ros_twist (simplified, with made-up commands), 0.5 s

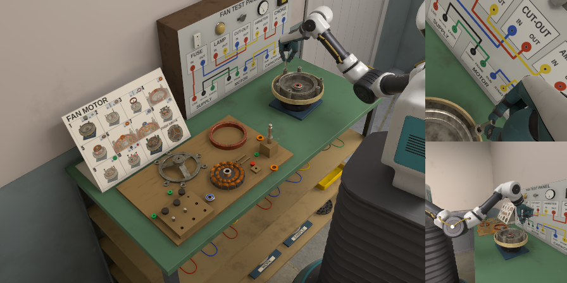R 610 -381 178, 4 1 -100, 98 17 5, 0, tips 15 35 124, 17 54 126, 6 45 63, -10 43 56, -22 42 51. Base. Camera -81 982 1098, 46 -58 -67, -80 -60 -4

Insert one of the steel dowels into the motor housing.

twist: {linear: {x: 0.002, y: -0.003, z: -0.014}, angular: {x: -0.01, y: -0.03, z: 0.00}}
gripper: {position: 0.000}
thumb: {thumb_x: 0.000, thumb_y: 0.000, thumb_z: 0.000}
index: {index_x: 0.000, index_y: 0.000, index_z: 0.000}
middle: {middle_x: 0.000, middle_y: 0.000, middle_z: 0.000}
ring: {ring_x: 0.000, ring_y: 0.000, ring_z: 0.000}
little: {little_x: 0.000, little_y: 0.000, little_z: 0.000}
cmd_vel: {linear: {x: 0.000, y: 0.000}, angular: {z: 0.000}}
